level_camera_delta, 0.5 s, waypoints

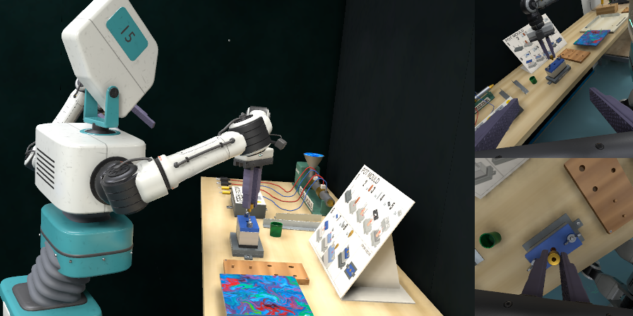R 75 451 1596, 0 100 0, -65 0 -76, 21. L -311 294 1827, 77 48 -42, -57 22 -79, 128. Base. Camera 1493, 2 19 98, 100 -8 0

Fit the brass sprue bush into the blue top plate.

R499525502500499500479 L500500499 B500500500
